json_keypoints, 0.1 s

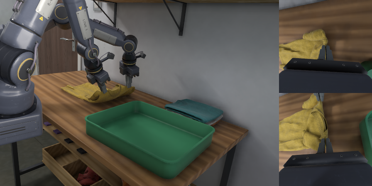R 457 -90 86, 49 20 -85, 8 -98 -19, 4. L 622 -69 84, 21 20 -96, -6 -97 -22, 3. Base. Camera -84 -913 392, 65 70 -30, 75 -66 8
{"right": {"points": [398.5, -114.5, 188.0, 455.7, -78.3, 88.2, 457.7, -102.1, 83.7]}, "left": {"points": [597.0, -92.7, 199.0, 621.3, -79.8, 81.6, 622.6, -57.7, 86.5]}, "base": [0.0, 0.0, 0.000]}

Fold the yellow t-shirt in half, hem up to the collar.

{"right": {"points": [399.7, -126.3, 172.0, 456.4, -87.5, 72.8, 458.6, -112.8, 67.5]}, "left": {"points": [597.8, -102.3, 183.0, 622.1, -87.4, 66.0, 623.1, -67.9, 70.4]}}
